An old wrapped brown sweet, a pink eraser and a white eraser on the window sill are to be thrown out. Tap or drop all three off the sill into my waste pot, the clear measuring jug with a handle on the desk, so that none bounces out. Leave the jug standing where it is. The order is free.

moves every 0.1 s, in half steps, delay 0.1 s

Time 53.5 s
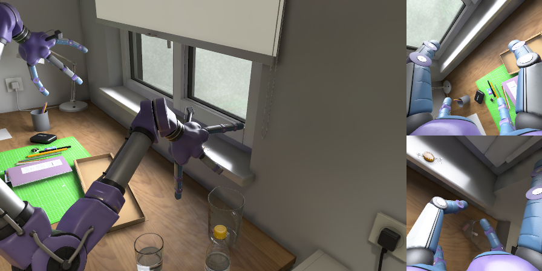C525 R511623464561571535547504412050t500465679i646500658m500534679r354500658 L369575542540573556571514431195t500610679i610500679m500390679r390500679

R475484603505516491500
R469482609503516490500
R465482609503516490500
R467496605500514491500
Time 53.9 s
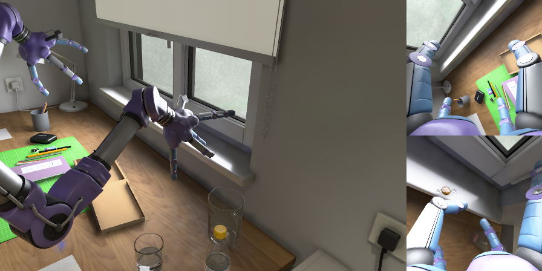C525 R506619486569566530536504407050t500465679i646500658m500534679r354500658 L369575542540573556571514431195t500610679i610500679m500390679r390500679

R476514601498510492500
R488526580497506494500
R496528553497502496500
R501520528
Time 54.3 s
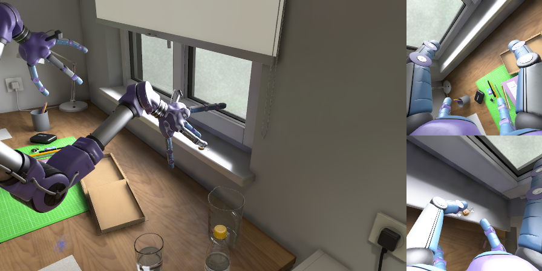C525 R502623502573564524531500405050t500465679i646500658m500534679r354500658 L369575542540573556571514431195t500610679i610500679m500390679r390500679

R501512510500500500500
hold
hold
hold
hold
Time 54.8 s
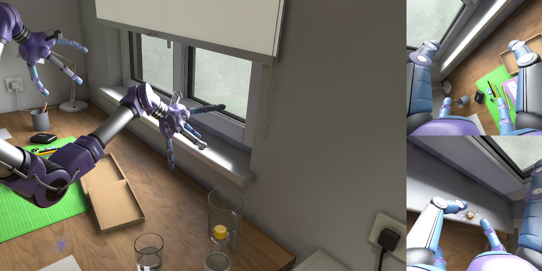C525 R502624504573564524531500405050t500465679i646500658m500534679r354500658 L369575542540573556571514431195t500610679i610500679m500390679r390500679

R503508499
R504516497
R504522497
R501522498
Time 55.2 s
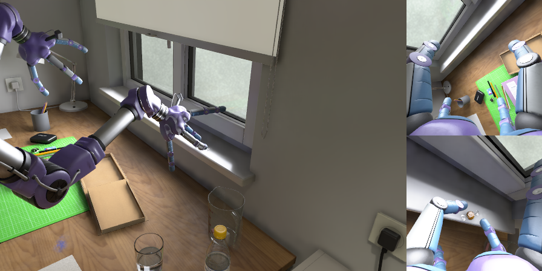C525 R503627503573564524531500405050t500465679i646500658m500534679r354500658 L369575542540573556571514431195t500610679i610500679m500390679r390500679

R500522500
R500520500
R500512500
hold
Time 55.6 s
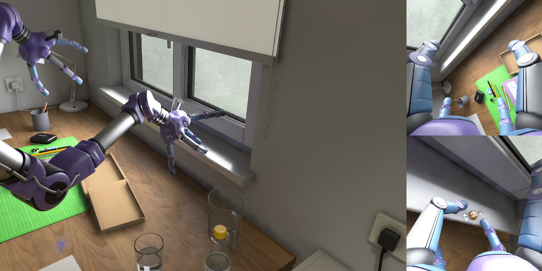C525 R503630503573564524531501405049t500465679i646500658m500534679r354500658 L369575542540573556571514431195t500610679i610500679m500390679r390500679

hold
Rt500505500m499496500
hold
R500506500498500499500m499495500
Rt500505500m499495500
R499506497t500505500m499495500
